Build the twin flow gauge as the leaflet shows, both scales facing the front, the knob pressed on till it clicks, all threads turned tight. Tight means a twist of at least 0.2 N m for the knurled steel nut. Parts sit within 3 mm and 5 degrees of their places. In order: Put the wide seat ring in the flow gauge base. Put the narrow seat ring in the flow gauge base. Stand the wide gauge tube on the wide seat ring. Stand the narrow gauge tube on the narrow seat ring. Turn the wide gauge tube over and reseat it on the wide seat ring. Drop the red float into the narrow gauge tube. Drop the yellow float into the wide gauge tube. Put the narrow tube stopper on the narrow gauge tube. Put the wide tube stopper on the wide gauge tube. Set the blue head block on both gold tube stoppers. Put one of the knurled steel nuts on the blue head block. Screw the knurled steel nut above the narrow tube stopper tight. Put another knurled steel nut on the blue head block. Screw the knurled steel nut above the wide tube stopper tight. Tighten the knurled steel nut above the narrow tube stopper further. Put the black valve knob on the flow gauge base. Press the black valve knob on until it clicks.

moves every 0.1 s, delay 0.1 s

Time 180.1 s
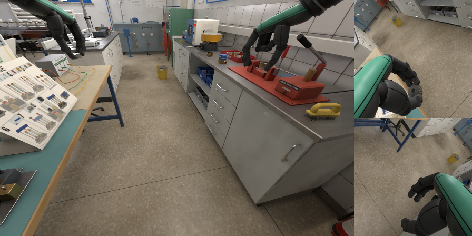C537 R558524348500600500438500579041t515519624i524575625m506574625r490540566l479539559e610531279 L423523360500600504488504401019t515470624i523438624m506434625r490458556l478458551e399528272 E492529

B492503494
B497502498
B497504497
B495508493
B492511491
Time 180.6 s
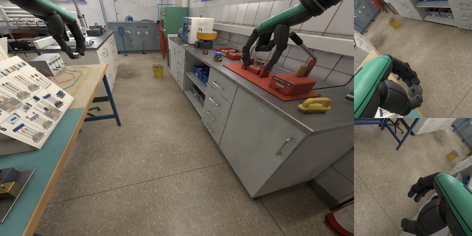C538 R558524348500600499438501579041t515519624i524575625m506574625r490540566l479539559e609530277 L423524360500600503488503401019t515470624i523438624m506434625r490458556l478458551e399527270 E492529

B489514488
B487517485
B486521482
B484524480
B482527477
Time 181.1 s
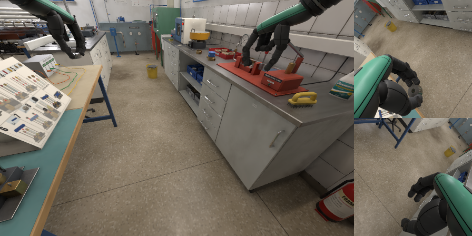C538 R558524348500600500438500579041t515519624i524575625m506574625r490540566l479539559e609530278 L423523360500600503488503401019t515470624i523438624m506434625r490458556l478458551e399527271 E492529

B479529474
B477532472
B476535470
B475538468
B473539466
